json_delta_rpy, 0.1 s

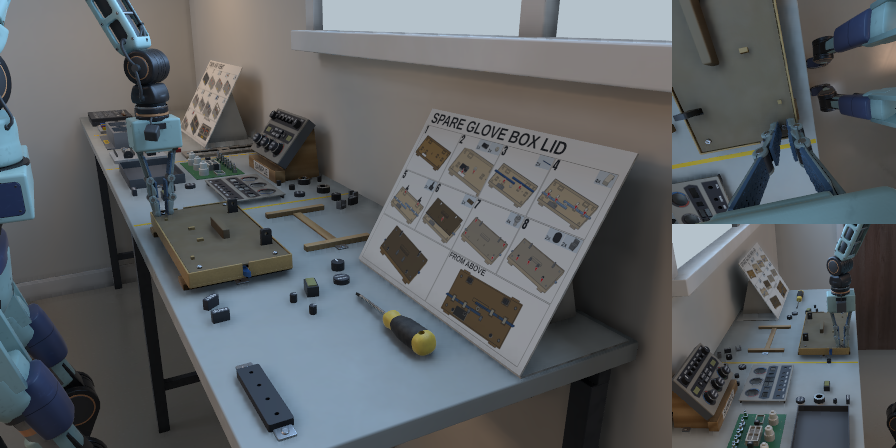R 333 47 55, 0 0 -100, -100 -6 0, 13. Base. Camera 143 -1171 422, 41 85 -33, 90 -44 -1

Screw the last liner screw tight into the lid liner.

{"arm": {"grip": 0.00}}
